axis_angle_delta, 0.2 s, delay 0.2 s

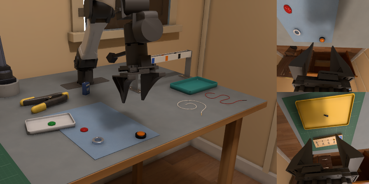R 399 -294 118, -1 2 -100, -7 100 2, 75. L 501 195 97, 25 -6 -97, 22 98 -1, 56. Camera 1096 -291 391, -72 61 -34, 64 77 3

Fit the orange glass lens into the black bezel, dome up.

right position: 0.0 0.0 0.0
left position: -4.9 1.2 3.4; rotation: -0.06 0.99 0.10 2.0; gripper: 6.0
